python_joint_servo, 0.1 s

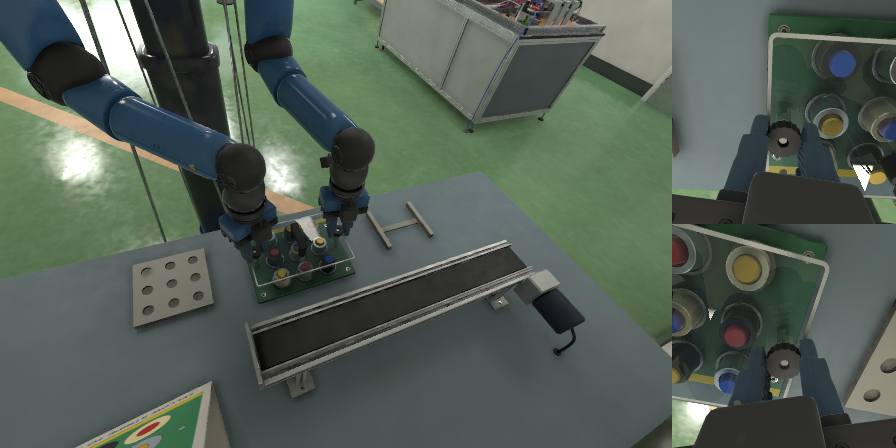R joints -51 11 77 0 -88 18, 347 109 72, 0 0 -100, 53 -85 0, 26. L joints 19 -15 105 0 -89 -19, 323 300 72, 1 0 -100, 0 -100 0, 26. Torso joints 831. Base. Camera 729 117 614, -59 26 -76, 27 96 12
right.servo_j([-0.883, 0.187, 1.344, 0.000, -1.530, 0.321])
right.gripper.move(0.026)
left.servo_j([0.335, -0.270, 1.832, 0.003, -1.556, -0.333])
left.gripper.move(0.026)
torso.move(0.831)
base.move(0.000, 0.000, 0.000)

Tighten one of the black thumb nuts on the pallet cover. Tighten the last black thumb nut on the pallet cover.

right.servo_j([-0.884, 0.194, 1.337, -0.008, -1.529, 0.799])
right.gripper.move(0.020)
left.servo_j([0.331, -0.268, 1.832, -0.001, -1.566, -0.799])
left.gripper.move(0.019)
